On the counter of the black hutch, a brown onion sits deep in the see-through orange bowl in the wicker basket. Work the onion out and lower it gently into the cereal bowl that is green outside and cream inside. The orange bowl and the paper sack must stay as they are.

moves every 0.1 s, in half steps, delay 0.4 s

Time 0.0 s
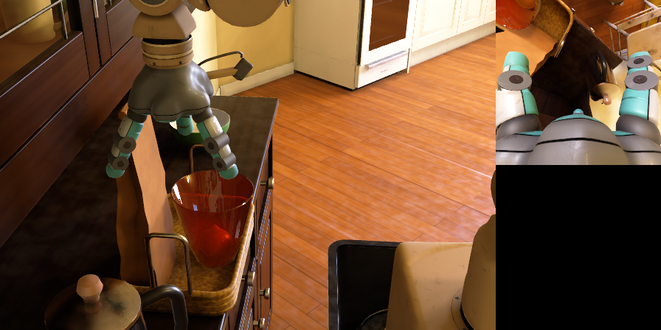C528 R473587428500600500495500400133t500420620i570540620m430540620e575505407

hold
R508500503t500504500i497498500m503498500
R519502507t500505500i496498500m504498500
R533506514t500505500i496498500m504498500
R545508518t500504499i497498499m503498499
R556510522500498500500t500504500i497498500m503498500
R567510525t500505500i497498500m503498500
R576512531t500505500i496498500m504498500
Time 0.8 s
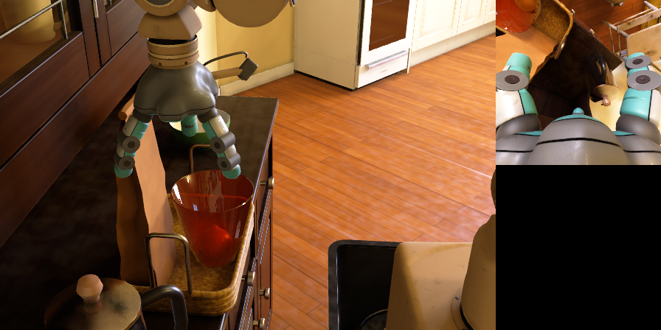C528 R476588429500600500495500400130t500424620i565538620m435538620e578505407

R579516536t500505500
R570522548t500505500i497498500m503498500
R556526560501498498500t500505500i497498500m503498500
R531530570t500505500i497498500m503498500
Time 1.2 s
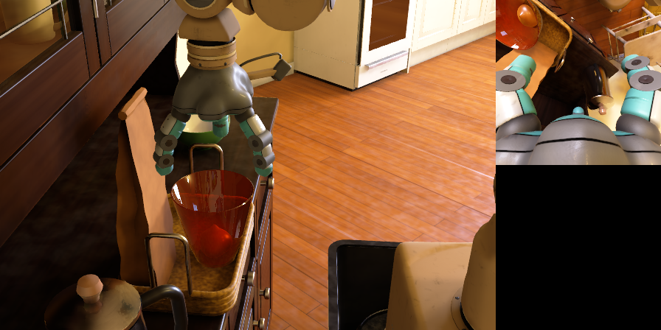C528 R489590434499600500495500400121t500430620i562536620m438536620e588505404

R507534579t500505500i497498500m503498500
R483534581t500505500i497498500m503498500
R469532578t500505500i497498500m503498500
R459530575502498501500t500505500i496498500m504498500
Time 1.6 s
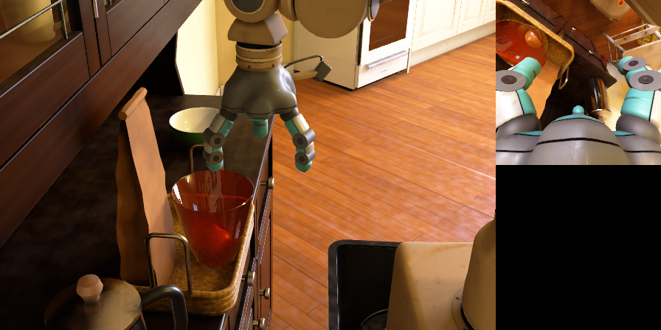C528 R501595446500600500496500400111t500436620i558533620m442533620e592505402

R454530571t500505500
R456528565t500505500i496498500m504498500
R460526560t500505500i496498500m504498500
R465520551t500505500i496498500m504498500
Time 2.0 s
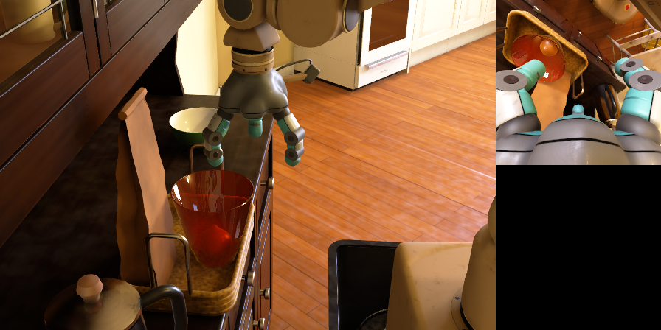C528 R496602462500600500497500400102t500442620i555531620m445531620e578505410

R470518543500498500500t500505500i496498500m504498500
R478514533t500505500i496498500m504498500
R486510523t500505500i496498500m504498500
R491504514t500505500i496498500m504498500
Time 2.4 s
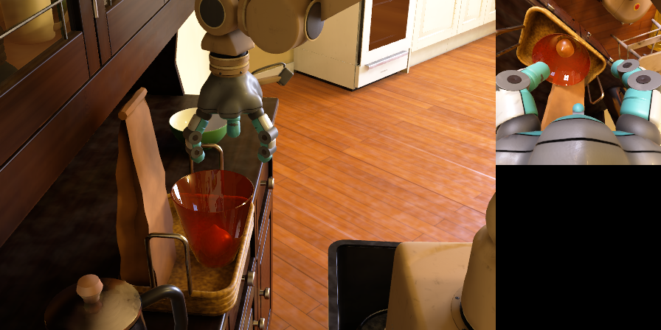C528 R487608475500600500497500400092t500448620i551529620m449529620e566508419

Rt500505500i496498500m504498500
Rt500505500i496498500m504498500
Rt500505500i496498500m504498500
Rt500505500i496497500m504497500
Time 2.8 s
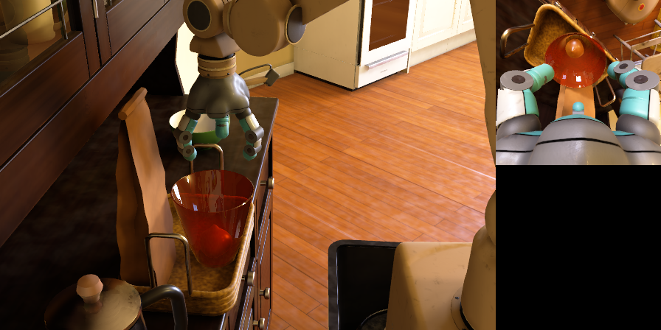C528 R484610480500600500498500400081t500454620i546527620m454527620e561510423

Rt500505500i495497500m505497500
Rt500505500
Rt500505500i495497500m505497500
R500502500t500505500i495497500m505497500
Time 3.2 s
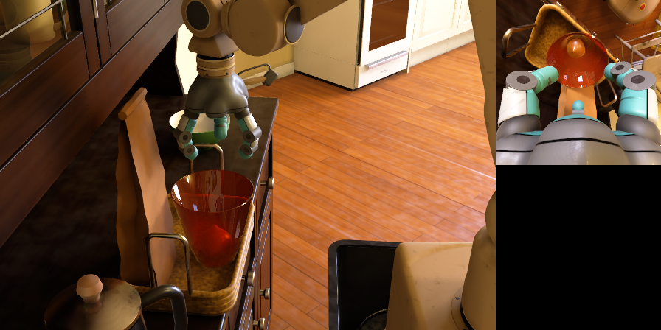C528 R484610480500600500498500400072t500459620i543525620m457525620e561510424

R500506500502498501500t500505500i495497500m505497500
R497510501504498499500t500505500i495497500m505497500
R496514501504496499500t500506500i495497500m505497500
R493518502504494499500t500506500i495497500m505497500
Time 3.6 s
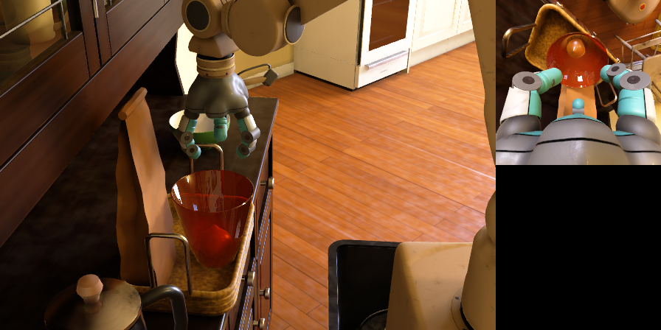C528 R484610480500600500498500400060t500465620i538522620m462522620e561510424

R491524501506492500500t500506500i495497500m505497500
R491526501508492501500t500506500i495497500m505497500
R491528501508490501500t500506500i495497500m505497500
R493528502508490501500t500506500i495497500m505497500
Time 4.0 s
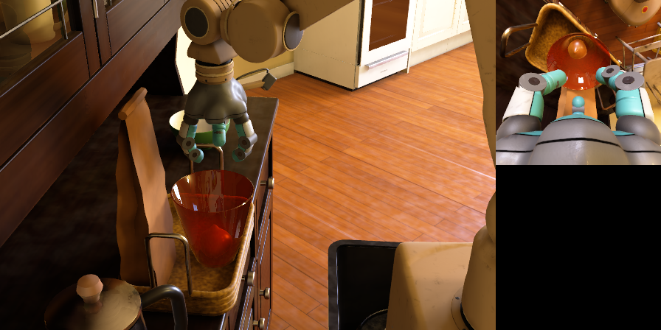C528 R483613480500600503501503400048t500471620i532519620m468519620e559511424

R493528502508492501500t500506499i495497499m505497499
R494528500506492502500t500506499i494497499m506497499
R496528499506492500500t500506500i495497500m505497500
R498528499508492501500t500505500i496497500m504497500
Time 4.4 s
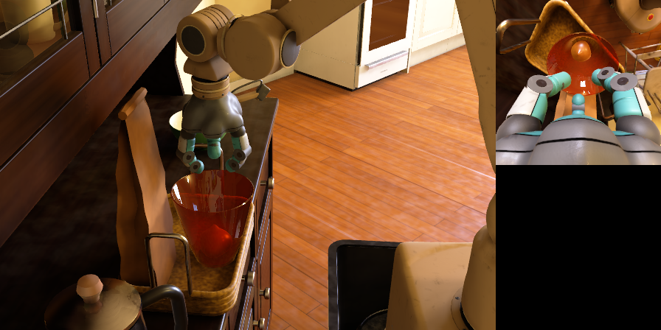C528 R481619481499600508508508401035t500478620i527516620m473516620e556512425

R498528499508490501500t500505500i495497500m505497500
R498528499506492500500t500505499i494496502m506496502
R499528502504494499500t500505499i494496503m506496503
R499530502504496501500t500504499i493496501m507496501
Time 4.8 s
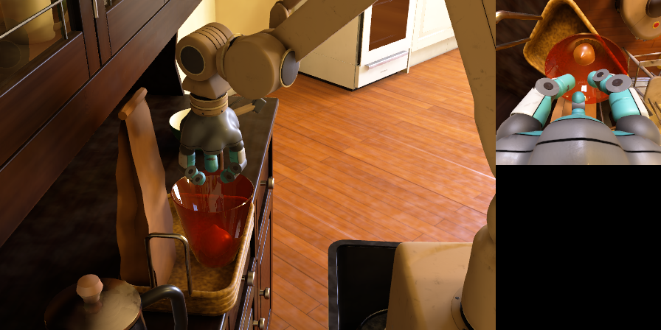C528 R480625481498599513513514402023t500485620i522513620m478513620e553513427

R500530500t500503499
R501532498t500502499i494497498m506497498
R501540498t500502499
R500548500
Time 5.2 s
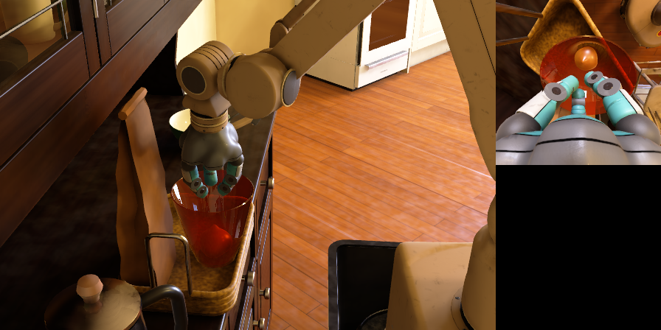C528 R480632481497598517518518403011t500491619i516509623m484509623e550515428

R500550500
R500546500
R500540500
R502534501
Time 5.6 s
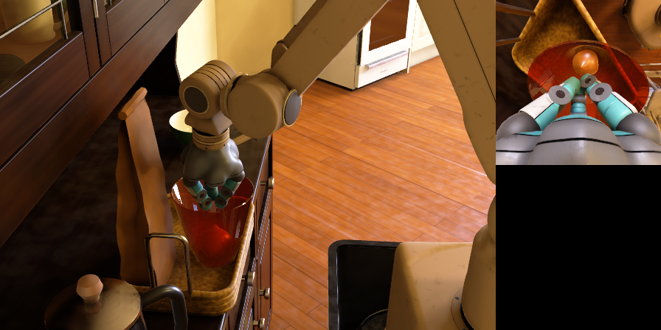C528 R480641481497598517518518403003t500492618i512507621m488507621e545519431

R502528501
R500522500t500499500i503502501m497502501
R500518500t500501500i499500500m501500500
R497522501
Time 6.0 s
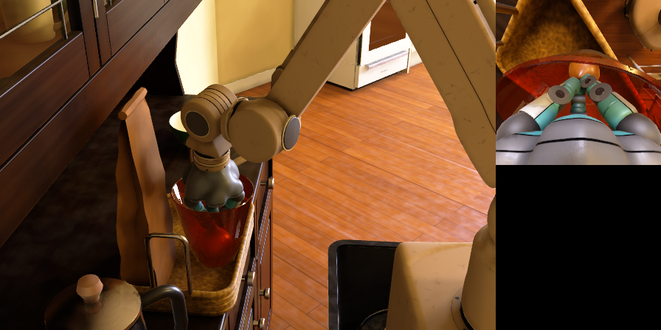C528 R480649481497598517518518403003t500492618i512507621m488507621e539523435

R497524501
hold
hold
Ri502501501m498501501
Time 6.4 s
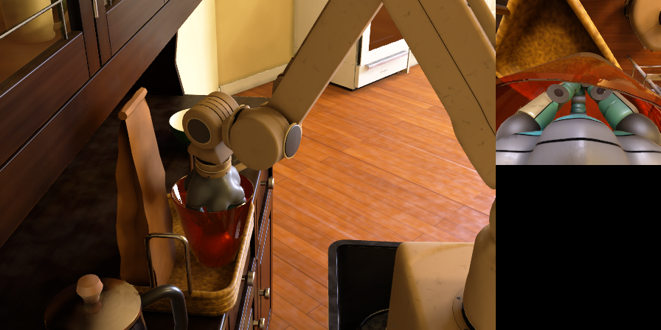C528 R480650481497598517518517403003t500493618i512507621m488507621e538524436

R497522503t500497502i504502502m496502502
Rt500486506i514508505m486508505
Rt500462510i535520506m465520506
Rt500439506i545526502m454527503
Rt500435499i547527495m452528495
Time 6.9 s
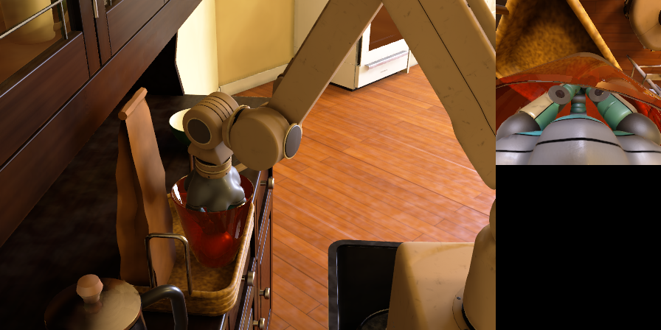C528 R480650481497598517518517403003t500492618i512507621m488507621e538524436

Rt500456493
Rt500454492i536521491m463521491
Rt500450491i541523489m459524489
Rt500449490i544526486m455526485
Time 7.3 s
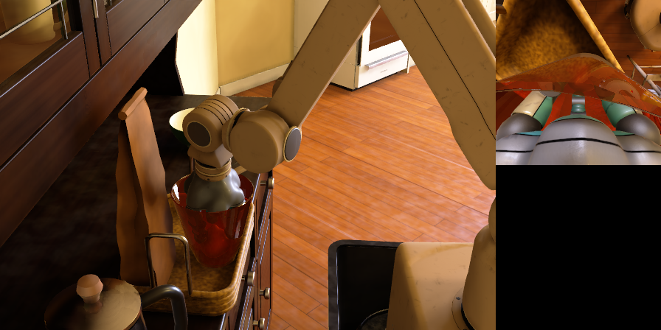C528 R480652481496598517518517403054t500465627i533519628m467519628e537525436

Rt500446487i542524487m457525487
R499512504504500499500t500488501i510506500m489506500
R497518508508500501500t500517496i483490495m517490495
R497524509t500523494i478487493m521488493
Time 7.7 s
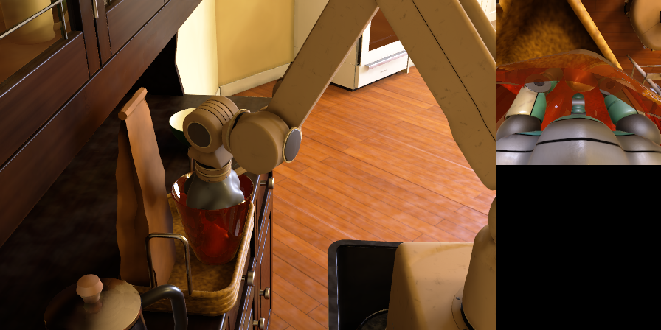C528 R480652481496599516518517403055t500463626i534519628m467519628e537525436

R497526508t500522494m520488493
R499522504t500515496i486492496m513492496
Rt500512494i479488492m520488492
Rt500511493
R499522504504500499500
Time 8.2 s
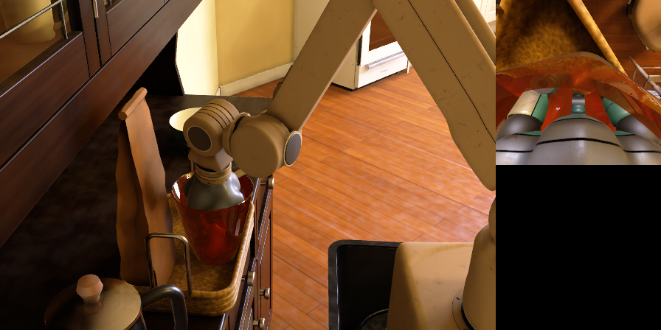C528 R480653481496598518518519403038t500478623i529517627m472516627e536526437

hold
Rt500510494i481489493m518490493
Rt500507496i483490494m516491494
Rt500490503i499499500m501500500
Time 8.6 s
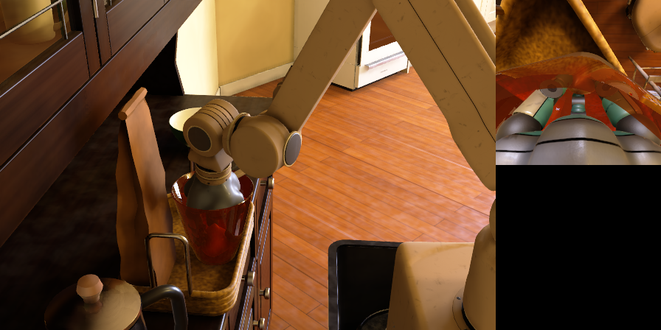C528 R480653481496598518518519403037t500479623i529517627m472516627e536526437

Rt500466504i522513500m476514500
Rt500452500i535520495m464521495
Rt500453495i537521492m463521492
hold
Rt500450493i540523490m461523490
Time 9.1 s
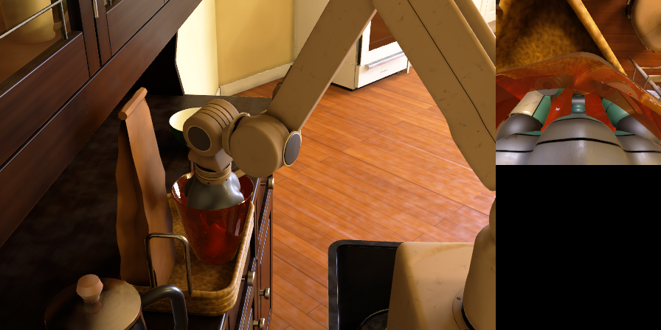C528 R480653481496598518518518403042t500474624i530517627m471517627e536526437

Rt500443489i544525487m457525487
Rt500439486i547527484m453527484
Rt500453495i535520493m465520493
R497518509510500501500t500487502i503502500m497502500
R495520513516500503500t500511498i484491495m517490495
R495522513t500521494i483490495
R497524509512502502500t500520493
Rt500517492i480488493m520488493
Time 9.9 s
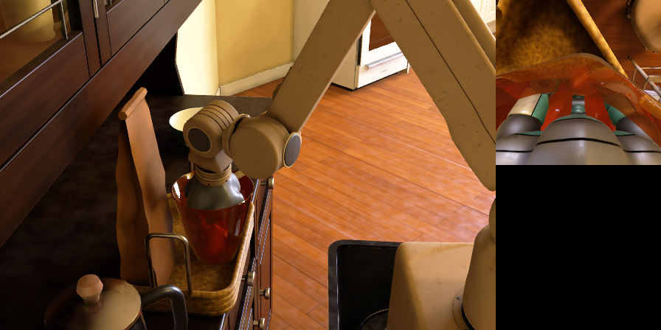C528 R480654481496598519518520404050t500469626i532519628m468519628e536526437

R495524507508500501500t500517491i477487491m523487491
hold
hold
Rt500513494i480489493m520489493
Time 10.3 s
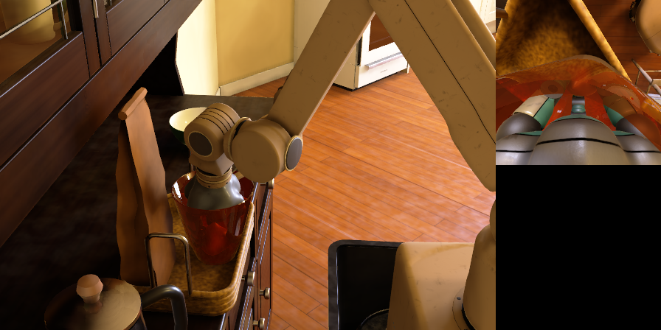C528 R480654482496597522518522404043t500476625i531518627m469518627e535527437

Rt500498500i493496499m507496499
Rt500472502i516509500m484509500
Rt500455499i534520494m466520494
Rt500449495i538522492m462522492
Ri537521492m464521492
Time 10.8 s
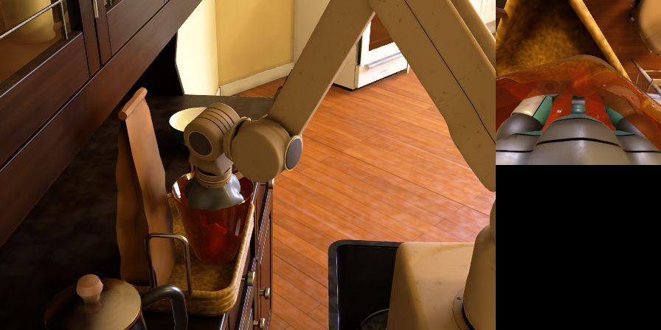C528 R480654482496597522518522404043t500475625i531518627m469518627e535527437

Rt500445493i539522491m461522491
Rt500440490i543525488m457525488
Rt500433485i546527485m453527485
Rt500438489i542524488m458524488
Rt500474502i509505500m492505500
Rt500501501i484491496m516491496
Rt500518494i483490495m517490495
Rt500519494
Rt500519491i476486491m523486491
hold
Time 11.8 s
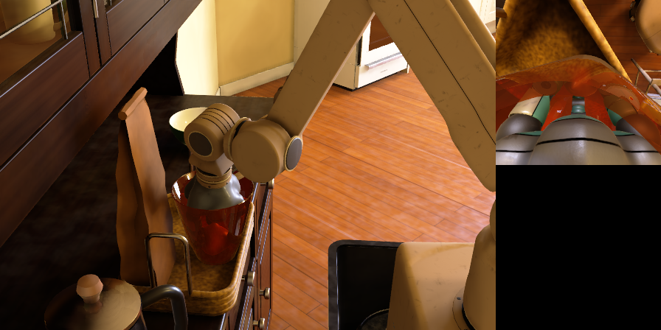C528 R480654482495598522518522404047t500472625i532519628m468518628e535527437

R498524506
R498526506
R497528508
hold
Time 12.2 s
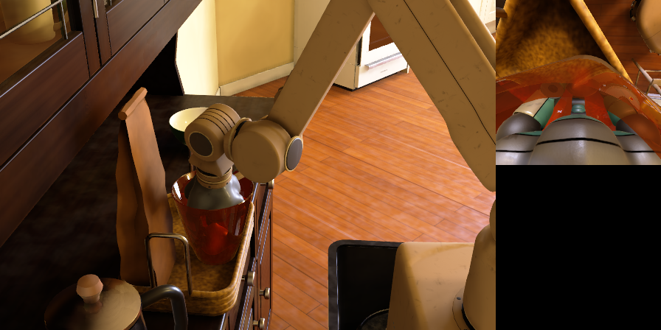C528 R480654482495598522518522404044t500475625i532518628m469518627e535527437

hold
Rt500515493i479488493m520489493
Rt500502499i488493497m510494498
Rt500478502i510506500m489506500
Rt500456499i527516497m471517497
Rt500452496i536521492m462522492
Rt500448494
Rt500446493i538522491m461522491
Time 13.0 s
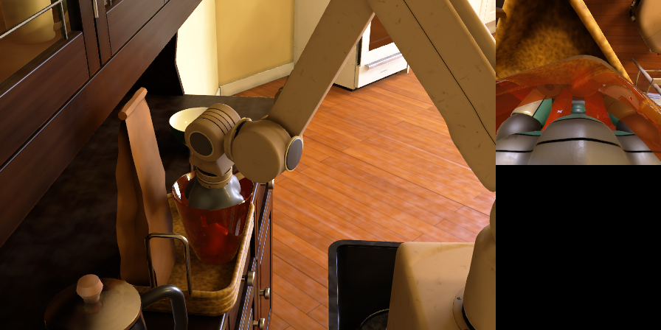C528 R480655482495598521518522404046t500473625i532519628m469518628e535527437

Rt500439490i542524489m457525489
Rt500435487i546527485m453527485
Rt500429481i549529482m449530482
R495526507t500468502i514508500m484509500
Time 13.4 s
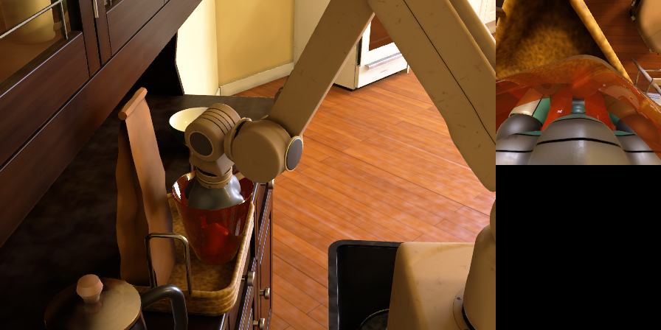C528 R480654482494598521518522404047t500472625i532519628m469518628e535527437

R495522509514500496500t500496502i484491496m514492496
R497524509t500518494i483490495m515491495
R497528509t500520493i482490495
Rt500517493i480488494m518489494
R495528509t500519491i474485491m523486491
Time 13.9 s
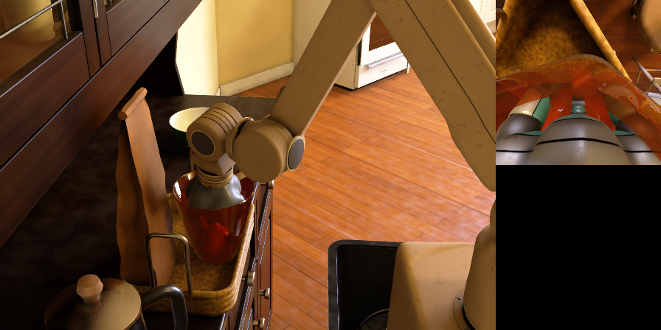C528 R480654482494597521518522404048t500472625i533519628m469518628e535527437

Rt500522488i470483486m528484487
Rt500523488i469482486m529483486
hold
hold
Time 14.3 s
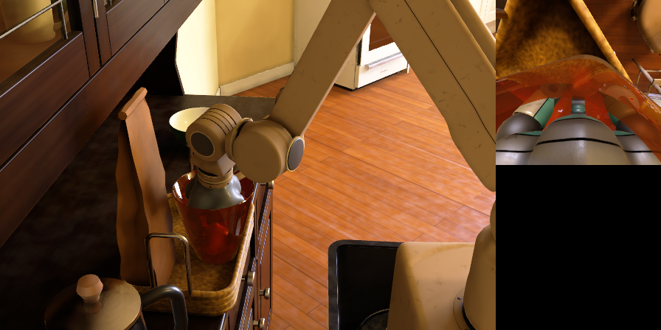C528 R480654483494597522518523404044t500475625i533519628m469518627e535527437

R498520506509502499500
R499508502503500499500
R502502501503500499500
R502498501504500499500
hold
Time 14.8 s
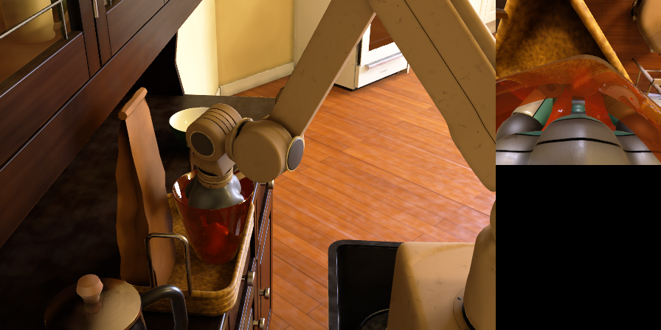C528 R480655483494598521518522404044t500475625i533519628m470517627e535527437

R500496500
R500494500
R502492501
R502490501
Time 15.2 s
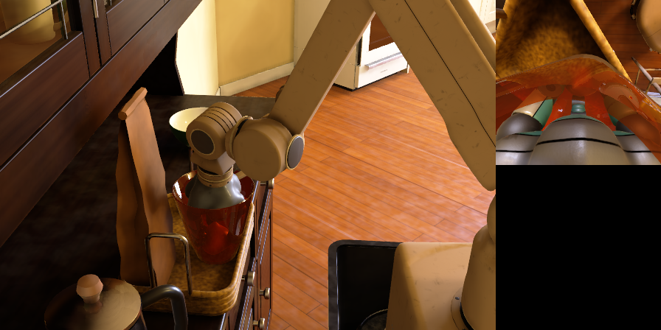C528 R480654483494598521518522404044t500475625i533519628m471517627e536526437

R500488500t500520489i470482487m524486489
R500488500t500514493i478487491m516491493
R499488502
R499486502t500504498i487492494m504498498
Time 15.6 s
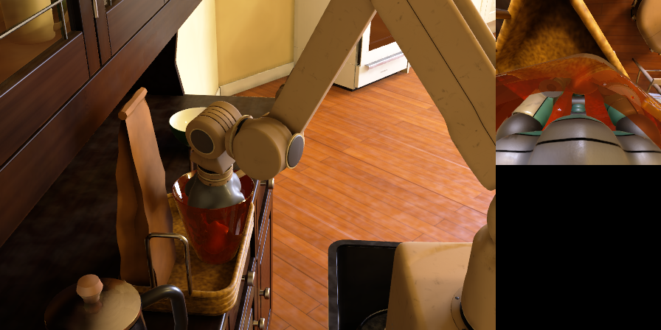C528 R480653483494597522518522404036t500479624i530517627m475514626e537525436

R497478501m503499499
R498468499t500504498i495497497
R500460500t500505498i495497497m505497497
R502450501t500499501i503502502m504498498
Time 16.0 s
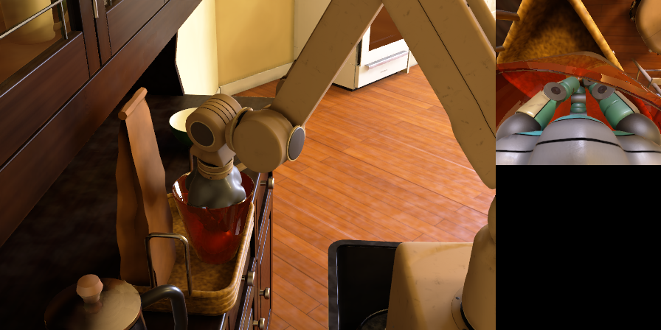C528 R480649483494597522518523404002t500491618i512507621m491505620e539523435

R502452501t500501500i501501501
Ri499500500
R500494500i499500500
hold
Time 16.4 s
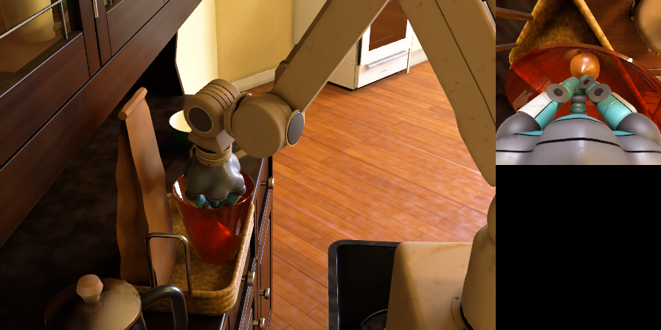C528 R480640483494597522518523404001t500491619i511507621m490506620e544519432

R500502500500504500500
R502506501498514499500m501499499
R504512501496524499500
R503516503496528499500t500501499m501500499
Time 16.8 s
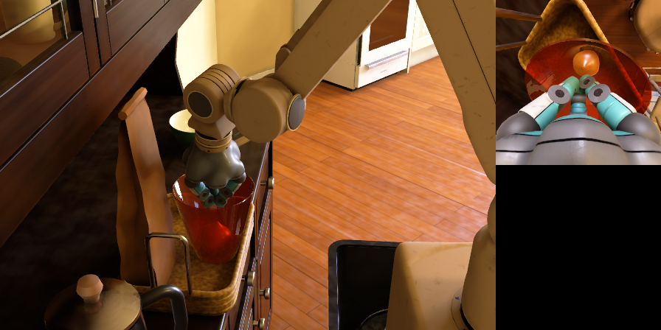C528 R480638483494597522518523404001t500491619i511507621m491505620e546517430

R503516503496528499500m499501501
R504514501496528499500t500498501
R502514501496530499500t500500499m502499498
R502516501496530499500t500501499m504498497
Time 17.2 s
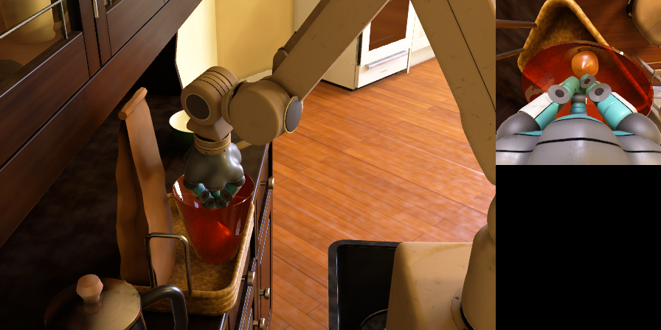C528 R480640483498598521504521402001t500491619i512507621m491505620e544519432

R502518501496526499500t500505497i495497497m509495494
R502524501t500501500i499500500m504498498
R502528501
R500528500500500500500t500503498i498499499m505497496
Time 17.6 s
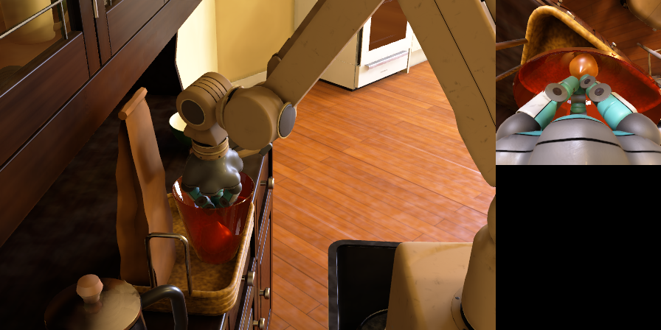C528 R481643483503598518484518403002t500490619i511507621m490506620e541521434

R500524500
R500518500
R502518501t500504498i497498499
Rt500505497i496498497m506497496
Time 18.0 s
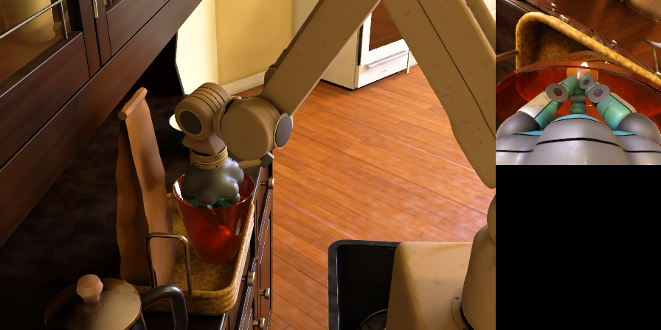C528 R481649483504598517478517404000t500491619i511506621m492505619e538524436

hold
Rt500505497
hold
Rt500504498i497498498m505497496
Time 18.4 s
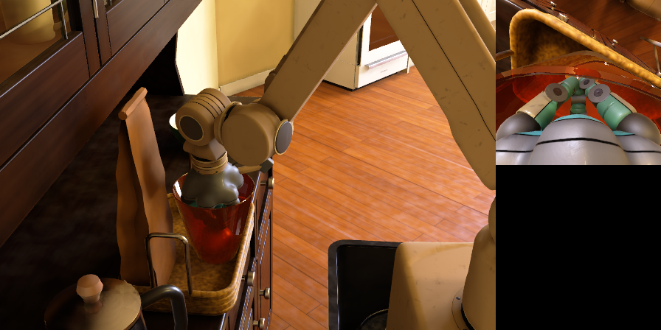C528 R481650483503598517478517404000t500491619i511506620m492504618e537525436

Rt500491504i508505504m493504503
Rt500466509i531518508m470518509
Rt500442505i547527504m452528506
R502516505t500442498i550529497m444533503
Rt500459494i536521494
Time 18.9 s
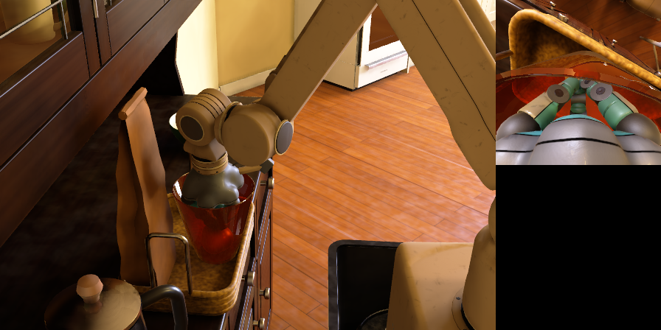C528 R481650483503599517478517404001t500490619i511506620m492505619e537525436

Ri537521493m460523495
Rt500452491i541524490m456525491
Rt500449489i544526486m452528487
Rt500445486i548528483m448530484
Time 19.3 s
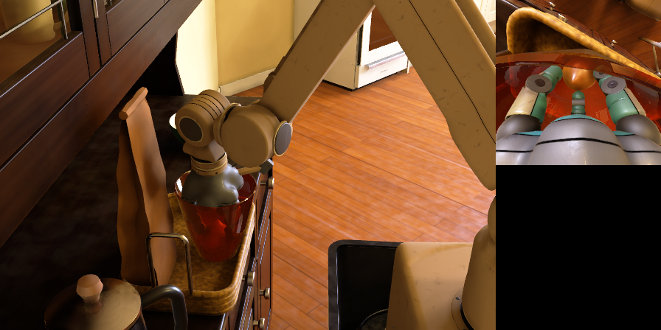C528 R481651483505599516478516404051t500463626i532519627m472516627e537526437

R502514505506500502500t500488501i514508500m481511501
R504518508508498501500t500518497i488493498m509495498
R505524510511498500500t500524494i479488494m517490495
R504526508t500524493
R501512503t500517494i487492496m513493496
